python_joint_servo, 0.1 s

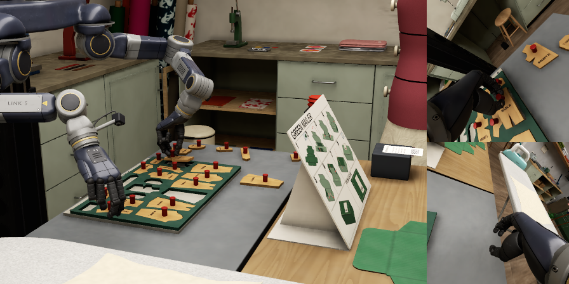R joints 81 78 -97 111 42 -71 67, 462 -378 112, 0 0 -100, 87 -50 0, 30, tips 15 24 124, 24 69 125, 6 69 125, -10 40 66, -22 39 60. L joints 49 79 -105 95 104 -95 -138, 341 208 52, 8 -12 -99, 99 -6 9, 8, tips 15 -34 124, 23 -57 126, 6 -56 126, -9 -40 63, -21 -39 57. Torso joints 549. Base. Camera 1099 -1389 612, -35 89 -29, 93 36 -1
right.servo_j([1.418, 1.354, -1.696, 1.931, 0.737, -1.236, 1.167])
right.gripper.move(0.030)
right.move_thumb(0.015, 0.024, 0.124)
right.move_index(0.024, 0.069, 0.125)
right.move_middle(0.006, 0.069, 0.125)
right.move_ring(-0.010, 0.040, 0.066)
right.move_little(-0.022, 0.039, 0.060)
left.servo_j([0.854, 1.383, -1.840, 1.666, 1.813, -1.660, -2.415])
left.gripper.move(0.008)
left.move_thumb(0.015, -0.034, 0.124)
left.move_index(0.023, -0.057, 0.126)
left.move_middle(0.006, -0.056, 0.126)
left.move_ring(-0.009, -0.040, 0.063)
left.move_little(-0.021, -0.039, 0.057)
torso.move(0.549)
base.move(0.000, 0.000, 0.000)

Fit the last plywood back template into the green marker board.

right.move_ring(-0.010, 0.040, 0.065)
right.move_little(-0.021, 0.039, 0.060)
left.servo_j([0.859, 1.383, -1.840, 1.673, 1.807, -1.653, -2.418])
left.gripper.move(0.000)
left.move_thumb(0.015, -0.036, 0.124)
left.move_index(0.024, -0.056, 0.126)
left.move_middle(0.006, -0.055, 0.125)
left.move_ring(-0.010, -0.041, 0.063)
